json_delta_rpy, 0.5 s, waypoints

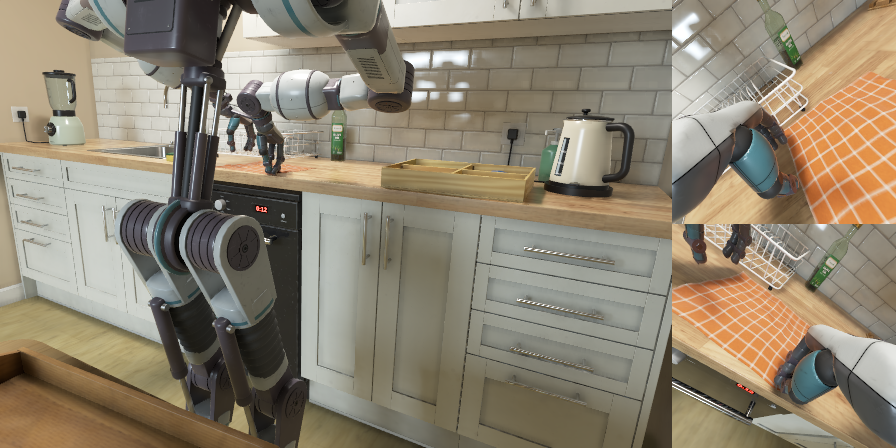R 553 287 931, -7 -1 -100, 100 -1 -7, 0, tips 18 56 150, 31 60 154, 6 62 155. L 700 534 980, 0 1 -100, -98 17 0, 58, tips 21 -19 153, 30 -97 154, 5 -97 155. Base. Camera -654 -606 1128, 86 45 -25, 47 -88 3

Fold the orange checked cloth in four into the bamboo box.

{"right": {"position": {"x": 10.5, "y": -1.6, "z": 23.0}, "rotation": {"roll": 0.1, "pitch": 0.1, "yaw": 0.0}, "grip": 0.47, "thumb": {"thumb_x": 3.0, "thumb_y": -37.1, "thumb_z": 3.6}, "index": {"index_x": -1.5, "index_y": 37.1, "index_z": 1.0}, "middle": {"middle_x": -0.7, "middle_y": 35.2, "middle_z": -0.4}}, "left": {"position": {"x": -2.0, "y": -5.3, "z": -8.5}, "rotation": {"roll": -0.1, "pitch": 0.0, "yaw": 1.5}, "thumb": {"thumb_x": 0.2, "thumb_y": 0.0, "thumb_z": 0.0}, "index": {"index_x": 0.0, "index_y": -0.2, "index_z": 0.0}, "middle": {"middle_x": 0.0, "middle_y": -0.1, "middle_z": -0.1}}, "base": {"forward": -0.1, "left": 0.0, "turn_left": 0.0}}
